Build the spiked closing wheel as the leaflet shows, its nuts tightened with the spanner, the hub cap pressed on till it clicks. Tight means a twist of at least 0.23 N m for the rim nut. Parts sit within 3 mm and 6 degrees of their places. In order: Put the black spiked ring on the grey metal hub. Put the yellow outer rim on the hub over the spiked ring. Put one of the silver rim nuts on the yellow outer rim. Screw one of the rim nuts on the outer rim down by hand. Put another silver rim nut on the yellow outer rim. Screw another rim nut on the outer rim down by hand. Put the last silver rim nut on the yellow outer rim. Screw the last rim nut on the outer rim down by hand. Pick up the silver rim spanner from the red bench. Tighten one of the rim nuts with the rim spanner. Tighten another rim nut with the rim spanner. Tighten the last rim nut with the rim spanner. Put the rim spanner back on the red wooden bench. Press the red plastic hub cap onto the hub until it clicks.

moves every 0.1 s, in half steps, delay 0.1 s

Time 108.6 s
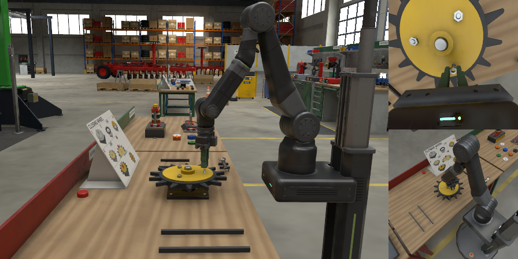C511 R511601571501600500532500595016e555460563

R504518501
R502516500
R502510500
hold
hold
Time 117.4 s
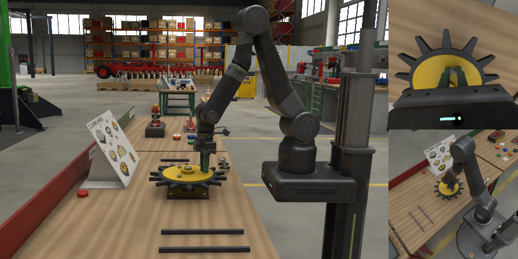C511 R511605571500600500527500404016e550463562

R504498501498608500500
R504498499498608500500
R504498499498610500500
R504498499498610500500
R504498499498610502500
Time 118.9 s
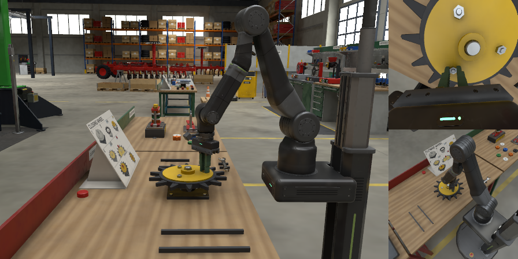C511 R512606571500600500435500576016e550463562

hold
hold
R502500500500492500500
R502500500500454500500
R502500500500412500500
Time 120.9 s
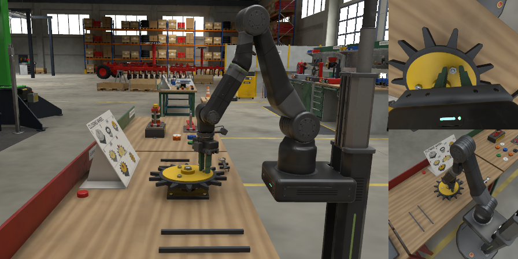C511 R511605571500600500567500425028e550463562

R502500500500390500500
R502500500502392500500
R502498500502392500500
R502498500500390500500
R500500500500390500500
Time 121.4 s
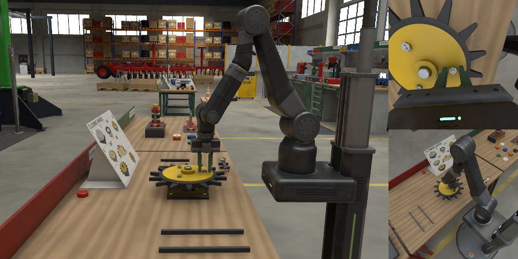C511 R512605571500600500598500520028e550463562

R500500500500390500500
R502498500500394500500
R502498500500412500500
R502500500500434500500
R502500500500464502500
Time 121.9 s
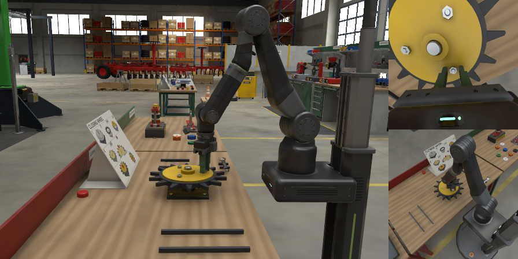C511 R511605571501600500543500590028e550463562

R502498500500488502500
hold
R500500500500500500472
R500500500
hold
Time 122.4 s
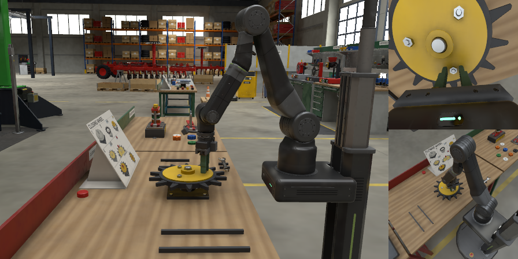C511 R511605571500600500532500595028e550463562

hold
hold
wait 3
R502498500500546500500
R502498500500594500500
R502498500500608500500
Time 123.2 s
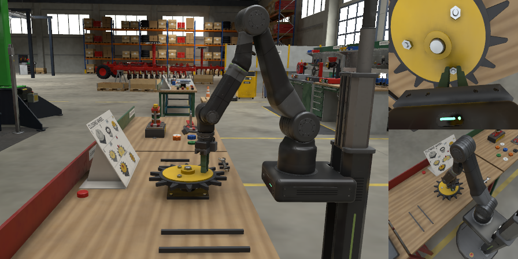C511 R511605571500600500546500589016e550463562

R502498498500608500500
R502498498498610500500
R502498498498610500500
R502498500498610500500
R502498500498610500500
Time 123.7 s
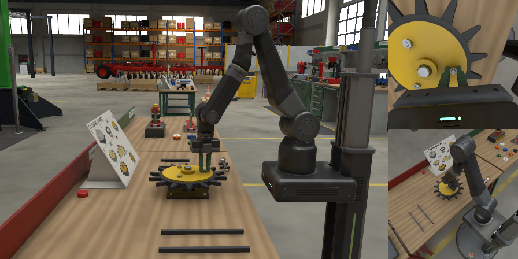C511 R511605571500600500600500506016e550463562

R502498500500610500500
R502498498500610500500
R502498498500610500500
R502498498498608502500
R502498500498608502500
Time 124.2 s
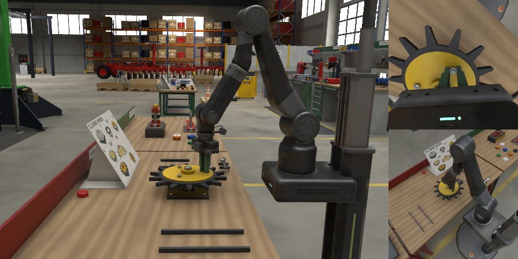C511 R511606571500600500555500417016e550463562

R502498500498610500500
R502498500500610500500
R502496498498610500500
R502496498498610502500
R502496500498610502500
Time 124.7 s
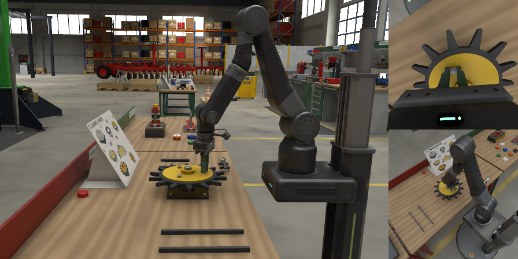C511 R511606571500600500456500410016e550463562

R502496500498610502500
R502496500498610502500
R502496500498610502500
R502496500500610500500
R502496500500608500500
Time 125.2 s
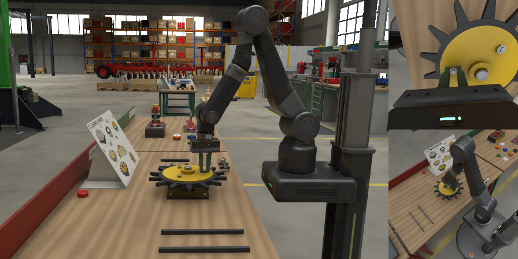C511 R511606571500600500400500493016e550463562

R502496500500606502500
R502496500500590502500
R502496500500566502512
R502496500500536502500
hold
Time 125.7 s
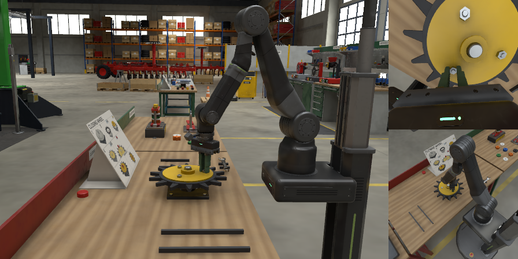C511 R511606571501600500431500572016e550463562

hold
hold
hold
R502500500500492500500
R502498500500454500500
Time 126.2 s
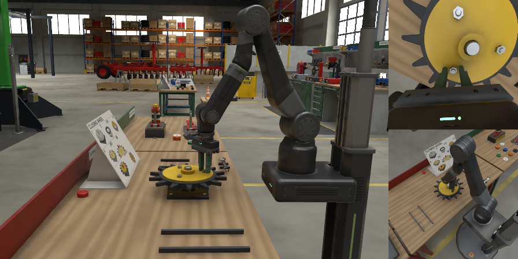C511 R511605571500600500435500576028e550463562

R502498500500412500500
R502500500500394500500
R502500500500392500500
R500498500500390500500
R500498500502390500500
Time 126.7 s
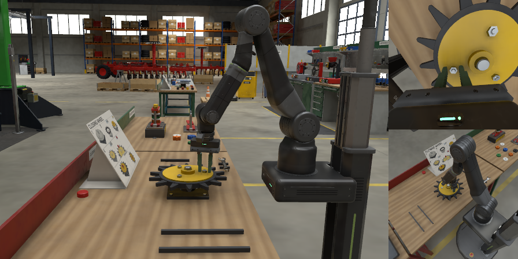C511 R512605571500600500401500510028e550463562

R502500500502390500500
R502500498500390500500
R502498500500390500500
R502498500500390500500
R502500500502392500500
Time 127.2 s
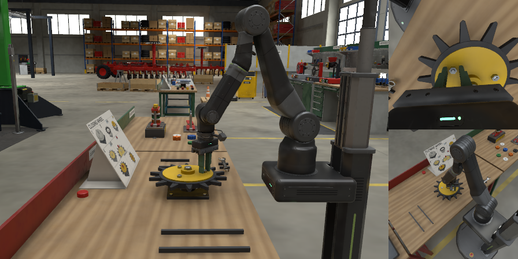C511 R511605571500600500442500419028e550463562

R502500500502392500500
R502498500500390500500
R502498500500390500500
R500498500502390500500
R500500500502390500500
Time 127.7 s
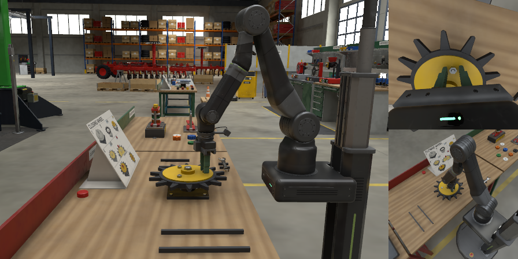C511 R512605571500600500540500408028e550463562

R502500500500390500500
R502498500500392500500
R502498500502392500500
R502500500502390500500
R502500500500390500500
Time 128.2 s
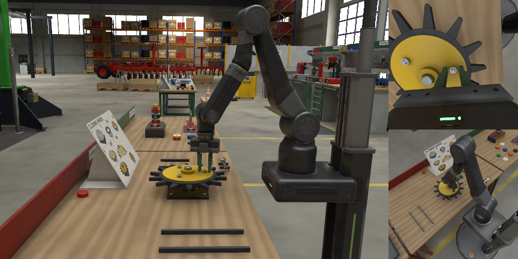C511 R511605571500600500599500488028e550463562

R500498500500390500500
R500498500500390500500
R502500500500394500500
R502500500500412500500
R502498500500434500500
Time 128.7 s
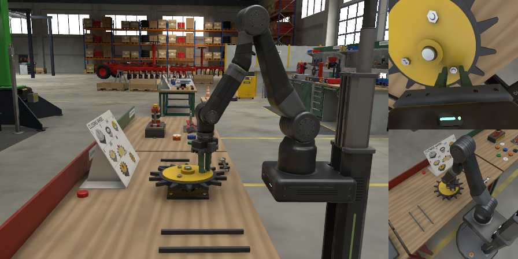C511 R511605571501600500561500580028e550463562

R502498500500464502500
R502498500500488502500
hold
R502500500500500500472
hold
hold
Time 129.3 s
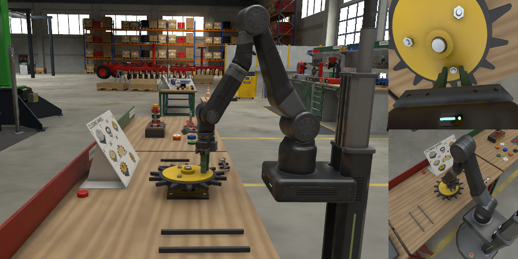C511 R512605571500600500532500595028e550463562

hold
hold
hold
R500498500500508500500
R500498500500548500500
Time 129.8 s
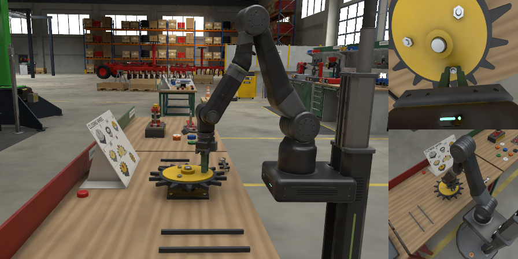C511 R512605571500600500533500594016e550463562

R500498500500588500500
R500498500500606500500
R500498500500608500500
R502498500500608500500
R502498500500610500500
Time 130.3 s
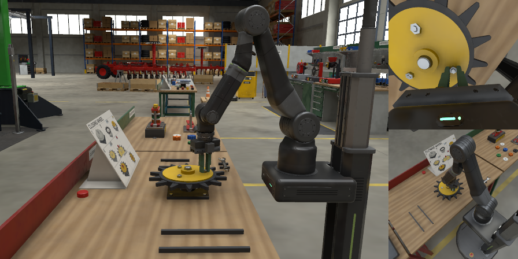C511 R511605571500600500593500537016e550463562

R502498500500610502500
R502498500500610502500
R502498500498610502500
R502498500498610502500
R502498500498610500500
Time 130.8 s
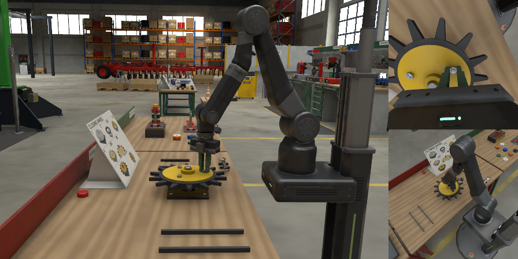C511 R511605571500600500578500438016e550463562

R504498501498610500500
R504498501500608500500
R504498501500606500500
R504498501498594500500
R504498499498574500500
